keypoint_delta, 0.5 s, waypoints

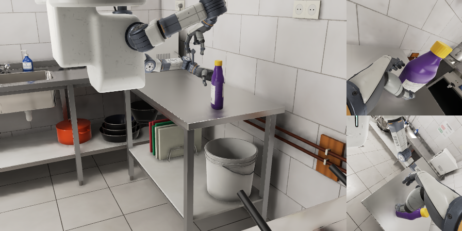R 100 230 1558, 1 100 0, -71 1 70, 65, tips 15 8 124, 24 87 125, 6 89 125, -10 40 66, -22 39 59. L 215 429 1745, 24 51 -83, -96 -1 -28, 85, tips 15 3 124, 21 -97 126, 4 -97 125, -12 -98 122, -28 -97 106. Camera 1130, 0 33 94, 100 1 0

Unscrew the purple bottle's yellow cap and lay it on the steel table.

R500497500503500497496500503t500496500i500502500m500500500r500500500l500500500 L511505464505500501496500498t500499500i500501500m500501500r500501500l500500500
